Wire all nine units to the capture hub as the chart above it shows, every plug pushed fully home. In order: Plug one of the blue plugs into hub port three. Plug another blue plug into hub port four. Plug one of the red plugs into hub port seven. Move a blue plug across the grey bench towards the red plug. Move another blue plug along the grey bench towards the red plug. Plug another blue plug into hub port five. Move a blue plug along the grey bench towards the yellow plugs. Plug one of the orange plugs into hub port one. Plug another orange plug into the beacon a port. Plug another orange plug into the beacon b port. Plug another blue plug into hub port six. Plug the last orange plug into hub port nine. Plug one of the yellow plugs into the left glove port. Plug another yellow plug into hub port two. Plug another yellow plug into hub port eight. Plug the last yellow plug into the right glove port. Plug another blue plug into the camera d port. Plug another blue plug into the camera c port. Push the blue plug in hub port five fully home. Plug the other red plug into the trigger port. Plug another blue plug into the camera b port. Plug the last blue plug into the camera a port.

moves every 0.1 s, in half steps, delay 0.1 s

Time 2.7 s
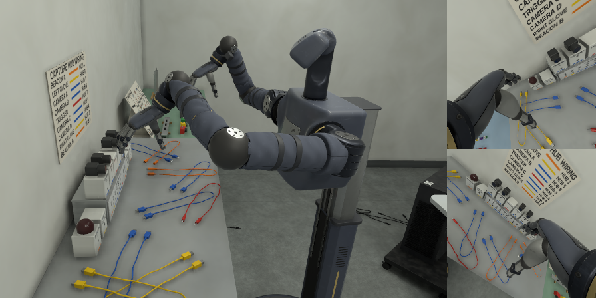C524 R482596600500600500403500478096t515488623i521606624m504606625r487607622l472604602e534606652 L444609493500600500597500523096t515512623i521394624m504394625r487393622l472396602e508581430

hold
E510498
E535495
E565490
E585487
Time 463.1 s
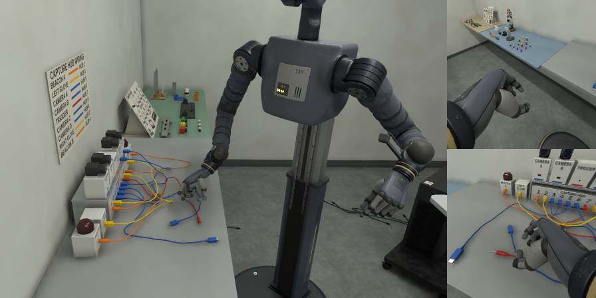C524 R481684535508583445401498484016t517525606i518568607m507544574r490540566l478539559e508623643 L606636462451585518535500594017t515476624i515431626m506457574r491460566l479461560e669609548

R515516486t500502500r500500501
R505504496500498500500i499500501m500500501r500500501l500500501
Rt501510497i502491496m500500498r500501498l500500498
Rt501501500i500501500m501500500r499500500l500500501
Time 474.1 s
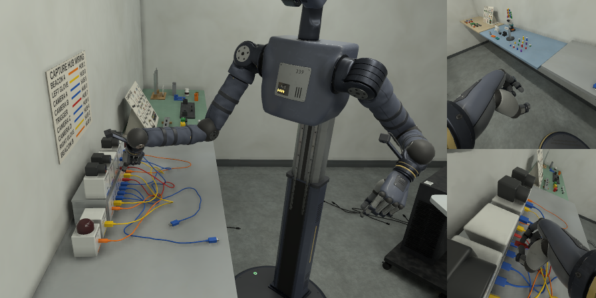C524 R408666563468595498493499600000t516536606i518556609m505540564r490538559l480538554e489629587 L606636462451585518535500594017t515476624i515431626m506457574r491460566l479461560e669610548

hold
hold
hold
R498500499
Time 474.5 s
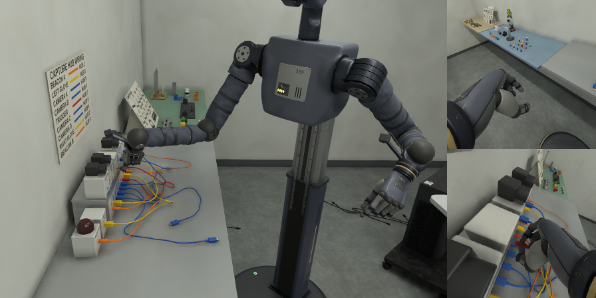C524 R408666563468595498493499600000t516536606i518556609m505540564r490538559l480538554e489629587 L606636462451585518535500594017t515476624i515431626m506457574r491460566l479461560e669610548

R504500500
R511500501
R513500501
R511500501
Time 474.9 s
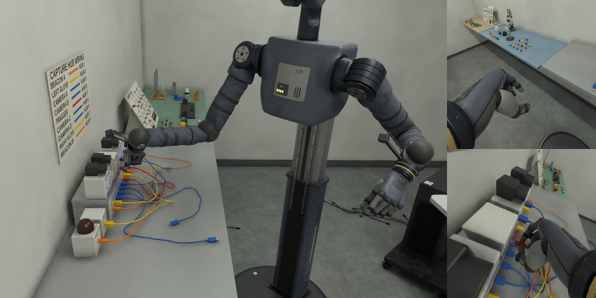C524 R409666563467594498493500600000t517536607i519556609m505540564r490538559l480538554e490630588 L606636462451586518535500594017t515476624i515431626m506457574r491460566l479461560e669610548

hold
hold
R498500499
hold
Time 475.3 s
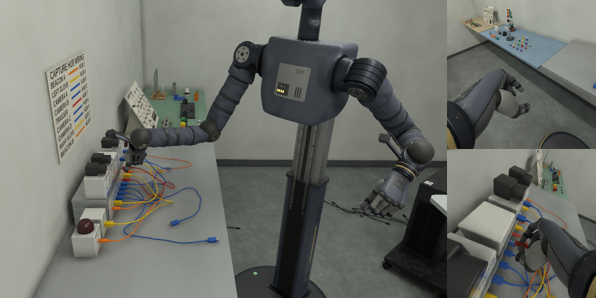C524 R411666564467594498493500600000t517536607i518556609m505540564r490538559l480538554e491630588 L606636462451585518535500594017t515476624i515431626m506457574r491460566l479461560e669610548

hold
R498498499500500504500
R495496497499500506500
R494498499500500504500
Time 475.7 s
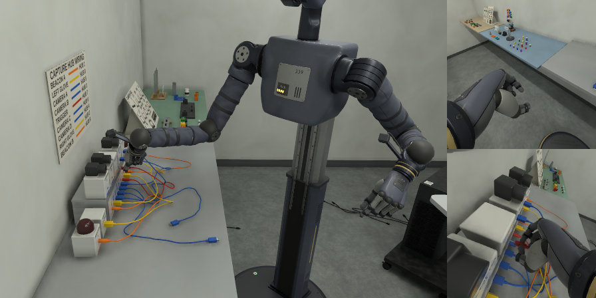C524 R410666563465594498493500600000t517536607i518556609m505540564r490538559l480538554e491630588 L606636462451585518535500594017t515476624i515431626m506457574r491460566l479461560e669610548

R493500500
R491500500
R491500500
R491500500
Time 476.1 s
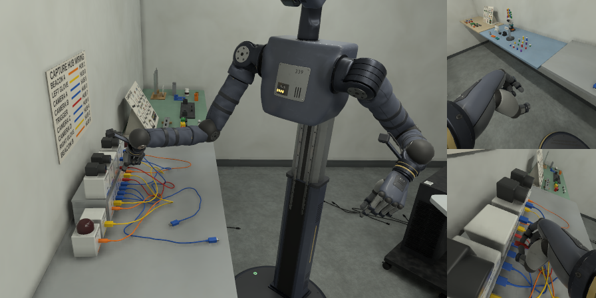C524 R408666563464593498493500600000t517536607i518556609m505540564r490538559l480538554e490630588 L606636462451585518535500594017t515476624i515431626m506457574r491460566l479461560e669610548

R491500500500502500500
hold
R496500500
hold
hold
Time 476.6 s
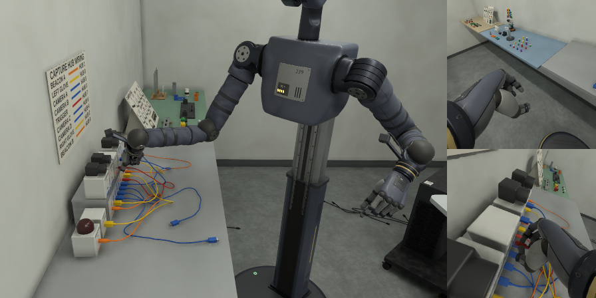C524 R407666563464593498494499600000t517536607i518556609m505540564r490538559l480538554e489629587 L606636462451585518535500594017t515476624i515431626m506457574r491460566l479461560e669610548

R496498500
R495498497
R493498496500502500500
R490498497500504500500
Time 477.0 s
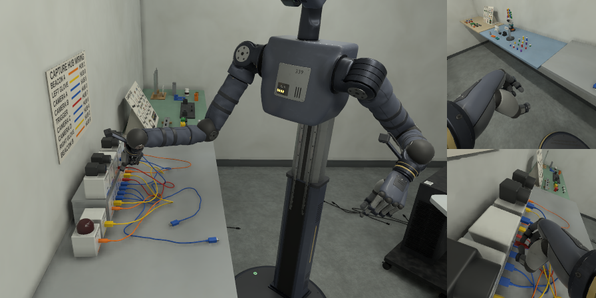C524 R407665563464593498494499600000t517536607i518556609m505540564r490538559l480538554e489629587 L606636462451585518535500594017t515476624i515431626m506457574r491460566l479461560e669610548

R489498496
R487498495499502502500
R484496496499502502500
R482496495
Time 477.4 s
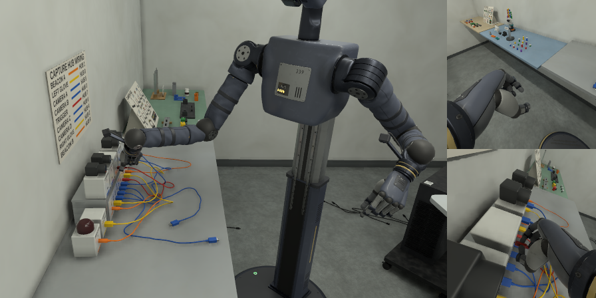C524 R406665563464593499497499600000t516536606i518556609m505540564r490538559l480538554e488628585 L606636462451585518535500594017t515476624i515431626m506457574r491460566l479461560e669610548

R480498495
R480498495
hold
hold
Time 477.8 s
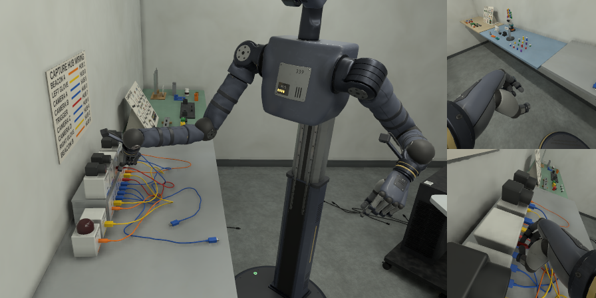C524 R405665563464593499497499600000t515536606i518556609m505540564r490538559l480538554e487627584 L606636462451585518535500594017t515476624i515431626m506457574r491460566l479461560e669610548

R494498499500496500500t504517489i504482488l499500500
R499498502500494500500t501506497i501493497l499500500
R500498500t500499500i500501500l501500500
R500496500500498500500t500498500i500502500l501500500
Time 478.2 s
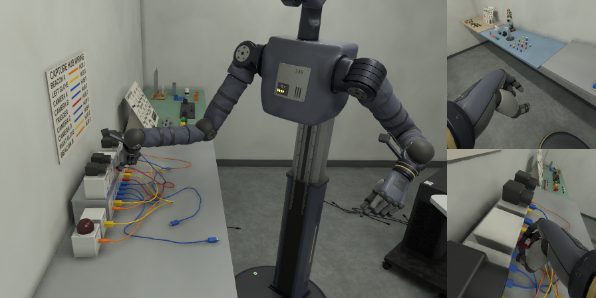C524 R405665563464593498495500600000t515536607i518556610m505540564r490538559l479538554e488628586 L606636462451585518535500594017t515476624i515431626m506457574r491460566l479461560e669610548

R503492499t500496500i500503499
R505484499t500495501i500504499
R513472501t501494500i499508499m500501505r500501503l500501503e500502512
R524460502i499506499m501501505e506506513
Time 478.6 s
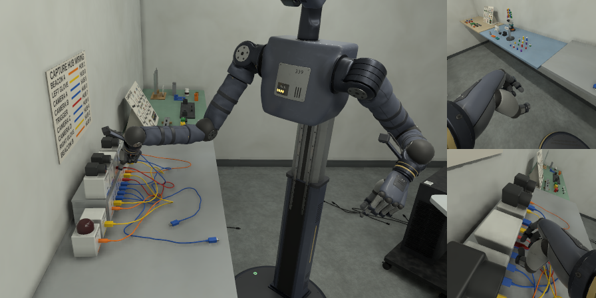C524 R406662562464593498494500600004t515531607i518561609m505540564r490538559l479538554e488628586 L606636462451585518535500594017t515476624i515431626m506457574r491460566l479461560e669610548

R539454504t502498499m501503508r500502505l500500502e527514502
R545456505m500503506l500500502e534516497
R530472503m500502505r500501503
hold
